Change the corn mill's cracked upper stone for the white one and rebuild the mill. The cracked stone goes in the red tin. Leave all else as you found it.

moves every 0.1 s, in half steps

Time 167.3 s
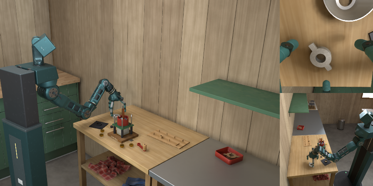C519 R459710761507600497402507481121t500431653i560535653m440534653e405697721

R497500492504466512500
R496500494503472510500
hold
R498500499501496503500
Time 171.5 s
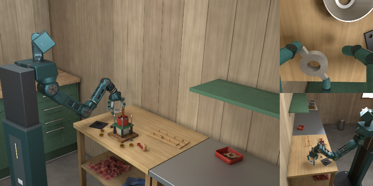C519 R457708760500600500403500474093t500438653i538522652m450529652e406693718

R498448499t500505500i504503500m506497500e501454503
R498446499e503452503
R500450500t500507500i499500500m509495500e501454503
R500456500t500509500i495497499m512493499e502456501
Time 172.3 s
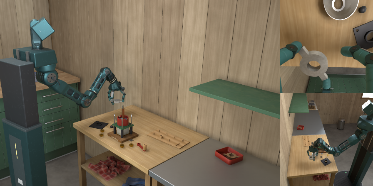C519 R457689760500600500403500474090t500439652i535520651m450529652e406674718

R498458499t500508500i503502500e500458500
R499460497t500507501m509495500e498460499
R500460500t500506500i503502501e498460499
R500458500i503502501m508496500e500458500
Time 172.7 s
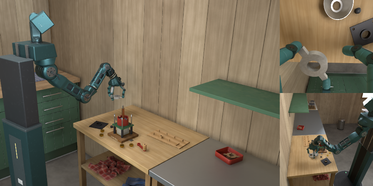C519 R457681760500600500403500474093t500438652i538522652m450529652e406665718

R500454500t500506500e499456502
R500456500t500505500i502501500m507496500e500458500
R500458500t500506500e500458500
R500460500i500500499m509495500e500458500
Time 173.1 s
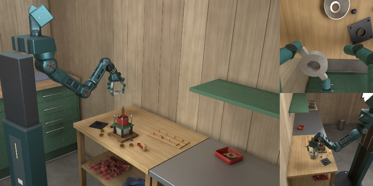C519 R457670760500600500403500474095t500438652i541523652m450529652e406656718

R500456500t500508501i498499500m510495500e500458500
R500458500i497498500m511494500e500458500
R500458500t500508500i498499500m510495500e498458499
R498456499t500506500i501500500m508496500e498456499
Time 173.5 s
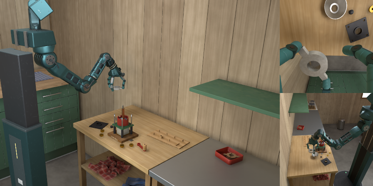C519 R457661760500600500403500474093t500438652i538522652m450529652e406647718

R498454499i502501500m508496500e500456500
R500458500t500505500i503502500m507497500e500458500
R500466500t500504500i503502500m506497500e499462497
R500476500m506497500e497470497
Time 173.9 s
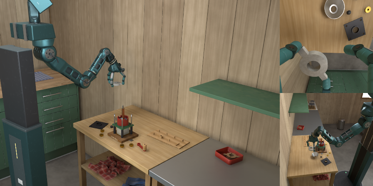C519 R457654760500600500403500474095t500438652i541524652m450529652e406639718

R500486500t500506500i500500501m508496500e497484497
Rt500510500i495497499m513493499
Rt500514500i490494499m517491499
Rt500513500i492495499m516491499
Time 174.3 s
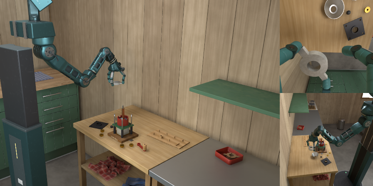C519 R457653760500600500403499474090t500439652i535520651m450529652e406637718

Rt500510500i498499500m513493499
Rt500508501i504502501m510495500
R501496492t500506501i506504501m509496500
R504496474500504500500i506504501m507497500
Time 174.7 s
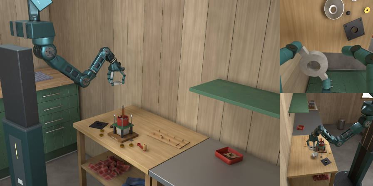C519 R457652759500600500403500474093t500438653i538522652m450529652e406637718

R508496452500508500500t500505500i505503500m507497500
R512498430500514500500m507497500
R513498415500518500500t500508500i498499500m510495500
R515498403500524500500t500512500i493496499m515492499
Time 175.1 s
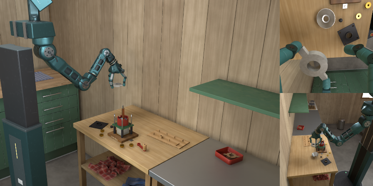C519 R460652746500600500401500483095t500438653i541524652m450529652e407640711

R514500401500526500500t500513500i491495499m517491499
R514502401498528499500t500512500i494497499m515492499
R514502401498530499500t500509500i501500500m512494499
R514502401500530500500t500507500i505503501m510495500
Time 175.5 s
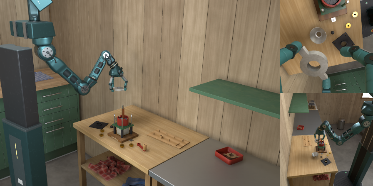C519 R463652722500600500400500507090t500439652i535520651m450529652e409645701

R516502401500528500500t500506500i506504501m508496500
R516502401497526501500t500505500i506503501m507497500
R514502407497524501500m507497500
R510502416500520500500i502501500m508497500
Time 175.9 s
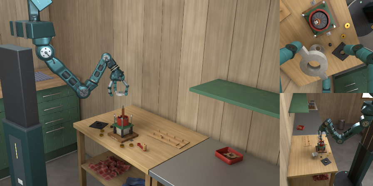C519 R466653702500600500403500525095t500438652i541524653m450529653e411647692

R508500433500514500500t500508500i497498499m511495499
R507498449498508499500t500511500i494496499m514493499
R504498467498504499500m515493499
Rt500510500i498499500m512494499
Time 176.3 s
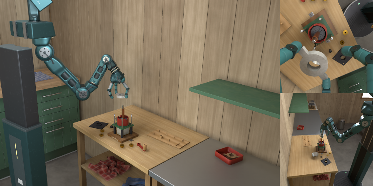C519 R467653692500600500405500531091t500438652i536521652m450529652e412648686

R501500498t500508500i502501500m510496499
Rt500506501i504503501m508496500
Rt500505500i505503500m507497500
Rt500504500i504503500m507497500
